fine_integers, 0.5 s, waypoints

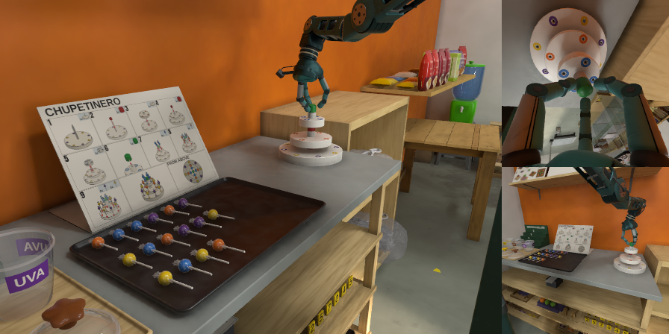R 641 -77 1004, 6 -28 -96, 20 -94 28, 33, tips 0 -25 153, 21 12 152, -21 12 153. Base. Camera -361 793 1237, 80 -50 -33, -53 -85 -1
64108,-7687,100441,28408,2975,488,3284,0,-2514,15273,2100,1213,15214,-2145,1238,15261,0,0,0

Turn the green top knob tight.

64055,-7804,100534,23019,17690,2476,3362,0,-2510,15278,2200,1312,15214,-2115,1263,15266,-1,-1,1
